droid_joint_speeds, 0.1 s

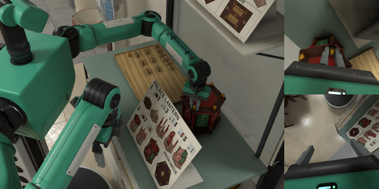R joints 101 46 -65 115 -67 115 -104, 456 -208 1307, 0 0 -100, 0 100 0, 110. L joints 83 49 -89 93 85 -86 127, 632 301 1015, 1 0 -100, -99 12 -1, 17. Torso joints 726. Base. Camera 733 -708 2064, -23 68 -70, 95 31 -2

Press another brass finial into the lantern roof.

[0.00, 0.00, 0.00, 0.00, 0.00, 0.00, 0.00, 0.00, 0.00, 0.00, 0.00, 0.00, 0.00, 0.00, 0.00, 1.00, 0.000, 0.000, 0.000, 0.00]
